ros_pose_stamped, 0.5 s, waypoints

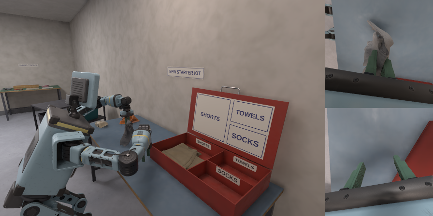R 502 -305 927, 2 -4 -100, 84 54 0, 66. L 549 98 1045, 0 -1 -100, 100 1 0, 10. Base. Camera -8 -1190 1561, 57 78 -26, 81 -59 1
right_pose: {position: {x: 0.5019, y: -0.3045, z: 0.9272}, orientation: {x: 0.480, y: 0.877, z: -0.012, w: 0.020}}
right_gripper: {position: 0.0657}
left_pose: {position: {x: 0.5487, y: 0.0979, z: 1.0454}, orientation: {x: 0.705, y: 0.709, z: -0.002, w: 0.004}}
left_gripper: {position: 0.0104}
base: {forward: 0.0000, left: 0.0000, turn_left: 0.000}

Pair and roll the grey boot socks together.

right_pose: {position: {x: 0.5016, y: -0.3043, z: 0.9274}, orientation: {x: 0.480, y: 0.877, z: -0.011, w: 0.021}}
left_pose: {position: {x: 0.5737, y: 0.1667, z: 1.0724}, orientation: {x: 0.777, y: 0.630, z: 0.002, w: 0.003}}
left_gripper: {position: 0.0057}
base: {forward: 0.0000, left: -0.0004, turn_left: 0.000}
